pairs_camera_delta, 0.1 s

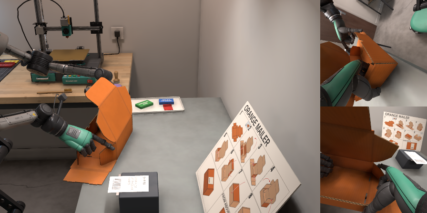R -245 150 1283, 18 62 77, 94 13 -32, 89, tips 16 -21 120, 27 132 109, 6 34 78, -9 31 73, -19 32 69. L -170 83 1483, 51 79 34, 23 -51 83, 36, tips 15 -21 125, 21 -72 125, 4 -72 126, -12 -73 121, -27 -75 109. Base. Camera 1571, -1 -91 -41

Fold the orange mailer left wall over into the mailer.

R: position x=+0 y=+2 z=+1 rotation rx=-0.1 ry=-0.5 rz=+0.9 grip=-15 thumb thumb_x=+2 thumb_y=+4 thumb_z=+2 index index_x=-1 index_y=-5 index_z=+3 middle middle_x=+0 middle_y=+0 middle_z=+0 ring ring_x=+0 ring_y=+0 ring_z=+0 little little_x=+1 little_y=+0 little_z=+0 | L: position x=+1 y=+1 z=+3 rotation rx=-1.9 ry=-0.8 rz=+0.5 grip=-2 thumb thumb_x=+0 thumb_y=+0 thumb_z=+0 index index_x=+0 index_y=-1 index_z=+1 middle middle_x=+0 middle_y=+6 middle_z=+0 ring ring_x=+0 ring_y=+5 ring_z=+0 little little_x=+0 little_y=+5 little_z=+0
